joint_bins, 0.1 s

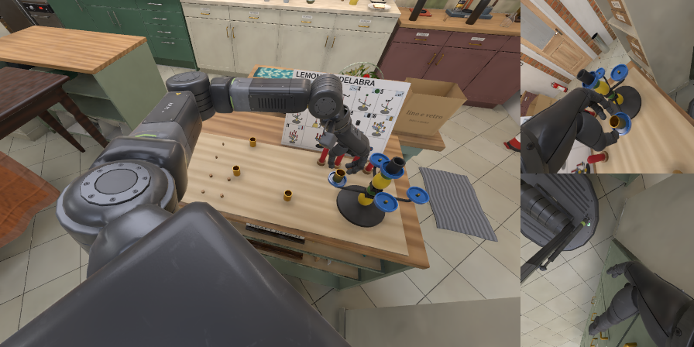R joints -32 12 1 118 0 -108 0, 38 -296 735, -86 -17 -48, 50 -9 -86, 96, tips 15 -12 123, 24 105 124, 6 106 125, -10 40 66, -21 39 60. L joints 75 49 -76 109 81 -60 -2, 452 121 1025, 2 4 -100, -50 87 2, 31, tips 16 -20 124, 25 -68 125, 3 -64 124, -10 -42 58, -22 -41 52. Torso joints 368. Base. Head 44 53. Camera 45 51 1452, 43 42 -80, 69 -72 0

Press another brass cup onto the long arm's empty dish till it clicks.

128 128 128 128 128 128 128 255 128 128 128 128 128 128 128 128 128 128 128 128 128 128 128 127 142 131 140 133 127 126 107 128 127 128 128 127 128 129 127 128 128 128 129 128 128 129 128 128 128 128 128 128
